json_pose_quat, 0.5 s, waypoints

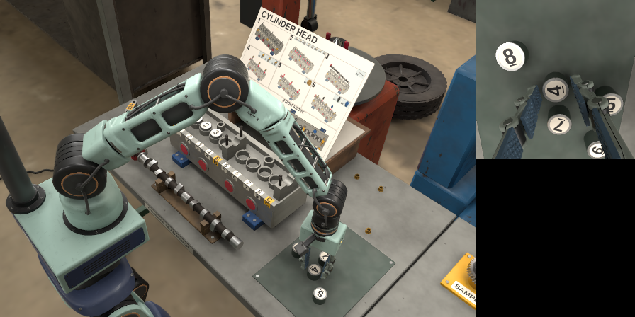R 418 -373 47, 1 0 -100, -31 95 0, 44. Base. Camera -175 -737 1120, 47 53 -71, 75 -66 0
{"arm": {"position": [0.418, -0.373, 0.047], "rotation": [0.003, -0.155, 0.988, 0.001], "gripper": 0.044}, "base": [0.000, 0.000, 0.000]}

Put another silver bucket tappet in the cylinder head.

{"arm": {"gripper": 0.000}}
